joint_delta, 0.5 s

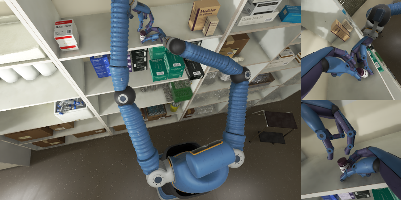R joints 120 20 -76 88 -117 62 -59, 750 169 1699, 37 82 -43, 93 -35 12, 43, tips 15 13 145, 24 71 142, 7 70 142, -9 31 69. L joints 131 15 -79 28 124 -109 -42, 752 175 1769, 2 1 -100, -22 98 1, 37, tips 15 -15 144, 24 -67 143, 6 -67 142, -9 -31 70. Torso joints 473. Camera -21 311 2400, 44 -11 -89, -21 -98 2

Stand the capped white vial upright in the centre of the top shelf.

R500494499495498499501498t500501500i500498500m500499500r500500501 L510655494745499656685509t500503500i500495500m500495500r500500500
